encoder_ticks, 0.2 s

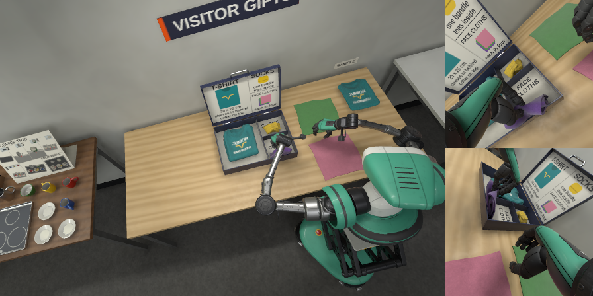R joints 81 22 -59 107 59 -78 23, 505 75 938, 5 7 -100, 63 77 8, 36, tips 15 21 124, 21 72 125, 4 72 125, -13 73 121, -27 75 109. L joints 95 79 -69 117 79 -79 34, 497 307 932, -17 1 -99, -98 8 17, 2, tips 9 -34 124, 21 -48 125, 8 -54 128, -13 -48 122, -28 -49 109. Torso joints 166. Base. Camera -147 583 2270, 48 4 -87, -21 -96 -16
2970,2303,1380,3266,2721,1163,2304,36,15,21,124,21,72,125,4,72,125,-13,73,121,-27,75,109,3126,2946,1259,3379,2951,1148,2431,2,9,-34,124,21,-48,125,8,-54,128,-13,-48,122,-28,-49,109,166,0,0,2048

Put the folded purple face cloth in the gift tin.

2970,2303,1380,3266,2721,1163,2304,35,15,21,124,21,72,125,4,73,125,-13,72,121,-27,75,109,3105,2952,1250,3385,2936,1174,2435,0,19,-68,110,19,-31,117,5,-38,120,-13,-48,121,-28,-50,109,166,0,0,2048
